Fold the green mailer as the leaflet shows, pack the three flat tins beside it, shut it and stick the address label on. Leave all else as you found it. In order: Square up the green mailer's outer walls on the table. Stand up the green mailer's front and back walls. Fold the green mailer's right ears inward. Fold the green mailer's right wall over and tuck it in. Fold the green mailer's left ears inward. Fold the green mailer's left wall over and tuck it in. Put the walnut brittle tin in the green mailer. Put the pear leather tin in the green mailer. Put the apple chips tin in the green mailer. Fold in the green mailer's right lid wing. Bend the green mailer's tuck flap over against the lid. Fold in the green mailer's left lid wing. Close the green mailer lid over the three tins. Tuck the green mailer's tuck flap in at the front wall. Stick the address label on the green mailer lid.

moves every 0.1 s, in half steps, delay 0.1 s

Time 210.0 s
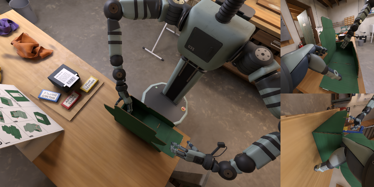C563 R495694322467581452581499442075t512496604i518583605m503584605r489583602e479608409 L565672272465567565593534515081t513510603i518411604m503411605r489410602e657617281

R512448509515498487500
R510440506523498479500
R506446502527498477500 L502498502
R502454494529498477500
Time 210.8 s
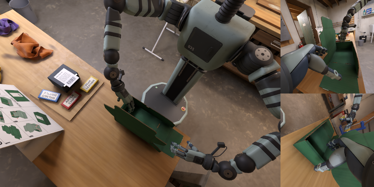C563 R500677319493599485582497443075t512496604i518583605m503583605r489583602e483592398 L565672272465567565593534514081t513510603i518411604m503411605r489410602e657616281

R569516449518500491500e526524421
R552552465e521546435
R521584487
R498586502500500500500
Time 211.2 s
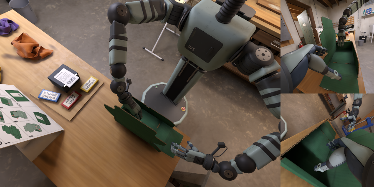C563 R510687312497600494582499442075t512496604i518583605m503583605r489583602e487600385 L565672271465567565593534515081t513510603i518411604m503411605r489410602e657616281

R494564506
R498544504
R502530502
R502518502 L502498502
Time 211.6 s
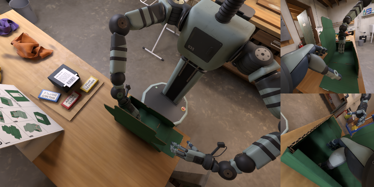C563 R509697312498600494582498443075t512496604i518583605m504583605r489583602e488606383 L565672272465567565593534514081t513510603i518411604m503411605r489410602e657616281

hold
hold
Rt501501501m499502501
hold
